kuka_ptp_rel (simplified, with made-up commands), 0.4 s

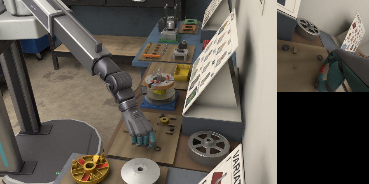R joints 50 71 255 -9 -31 14, 571 -629 7, 3 -4 -100, 52 -85 5, 14, tips 17 23 104, 17 73 105, 7 33 77, -8 29 69, -17 31 61. Torso joints 702. Base. Camera 573 -1400 660, -2 87 -50, 100 0 -4

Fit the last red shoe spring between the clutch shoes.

PTP_REL {A1 -0.17, A2 1.18, A3 -11.2, A4 -1.01, A5 -1.32, A6 1.67}
GRIP(0.6)
SET_thumb({thumb_x -0.2, thumb_y 1.8, thumb_z -0.1})
SET_index({index_x -0.1, index_y -1.9, index_z -0.5})
SET_middle({middle_x 0.0, middle_y 0.0, middle_z -3.4})
SET_ring({ring_x 0.3, ring_y 0.3, ring_z -2.7})
SET_little({little_x 0.4, little_y -0.1, little_z -2.7})
